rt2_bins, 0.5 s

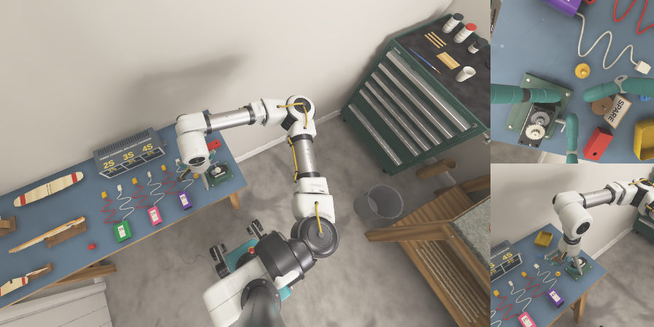R 473 -25 49, 14 5 -99, 98 -15 13, 28, tips 0 -21 167, 18 10 167, -18 10 167. Camera 135 -36 891, 31 -18 -93, -51 -86 0

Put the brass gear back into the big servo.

0 134 140 106 118 149 127 213 128 127 129 128 128 128 128 128 128
